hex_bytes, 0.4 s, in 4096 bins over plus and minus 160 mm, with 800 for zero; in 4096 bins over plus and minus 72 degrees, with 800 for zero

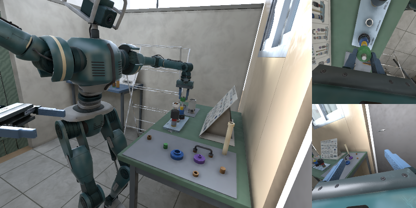R -270 194 379, 100 4 0, 0 0 -100, 110. L 210 296 1068, 0 100 1, -93 0 38, 37. Base. Camera 458, 2 31 95, 100 -7 0

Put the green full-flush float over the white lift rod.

80080080080080080000080C7F79DB800800800FEE800800800
